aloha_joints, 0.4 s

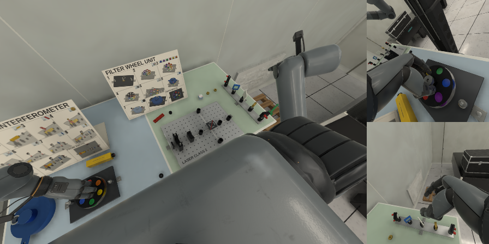R joints -24 28 45 135 17 -83 86, 337 -624 319, 64 -5 -77, -9 -100 -1, 19, tips 17 22 123, 26 71 125, 6 44 75, -13 40 66. L joints 57 97 -96 119 126 -54 -113, 307 342 62, 0 1 -100, 50 87 1, 33, tips 17 -22 124, 26 -72 125, 6 -72 125, -13 -40 66. Torso joints 793. Base. Head -28 60. Camera 109 -32 671, 44 -23 -87, -47 -88 0
[0.992, 1.687, -1.681, 2.069, 2.205, -0.938, -1.981, 0.35, 0.017, -0.022, 0.124, 0.026, -0.072, 0.125, 0.006, -0.072, 0.125, -0.013, -0.040, 0.066, -0.417, 0.487, 0.778, 2.347, 0.292, -1.455, 1.506, 0.20, 0.017, 0.022, 0.123, 0.026, 0.071, 0.125, 0.006, 0.044, 0.075, -0.013, 0.040, 0.066, 0.793, 0.000, 0.000, 0.000, -0.493, 1.053]

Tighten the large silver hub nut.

[0.991, 1.681, -1.679, 2.067, 2.199, -0.949, -2.002, 0.24, 0.016, -0.027, 0.124, 0.026, -0.067, 0.125, 0.006, -0.067, 0.125, -0.013, -0.040, 0.066, -0.416, 0.487, 0.777, 2.347, 0.291, -1.455, 1.506, 0.20, 0.017, 0.022, 0.123, 0.025, 0.071, 0.125, 0.006, 0.044, 0.075, -0.013, 0.040, 0.066, 0.793, 0.000, 0.000, 0.000, -0.493, 1.053]
